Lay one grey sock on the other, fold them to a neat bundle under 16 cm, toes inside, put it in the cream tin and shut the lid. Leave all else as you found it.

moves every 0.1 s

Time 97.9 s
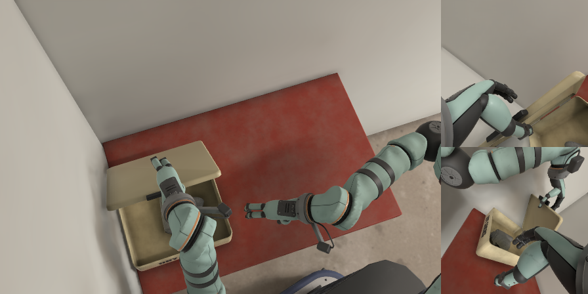C570 R528789313475597504405474517064t513501604i518578605m503578605e622763349 L475760325484594529544534417056t513495604i518427605m504426606e501788258

L511529465
L511532468
L510534472
L509535476
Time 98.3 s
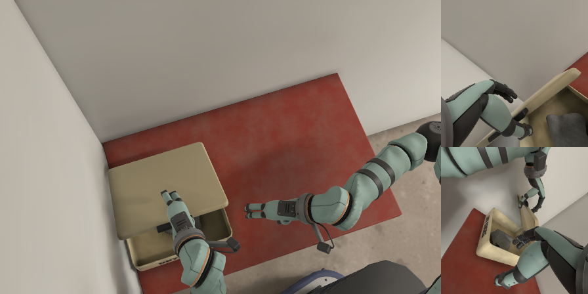C570 R528790313475597504405474517064t513501604i518578605m503578605e622763349 L480775312484594529545533417056t513495604i518427605m504426606e507799241

L507535480
L506532484
L505529487
L504528490
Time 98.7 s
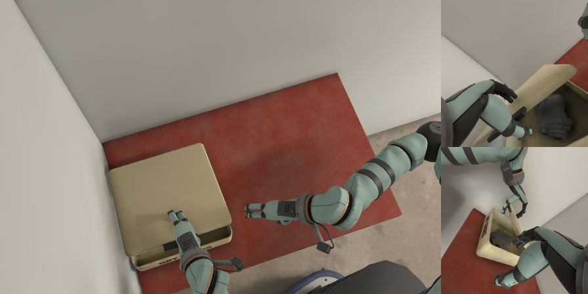C570 R528789313475597505405474517064t513501604i518578605m503578605e622763349 L482790305484594529545533417057t513495604i518427605m504426606e513806224

L503525491
L503522492
L503521494t501498501m500501500
L503519494m499502500
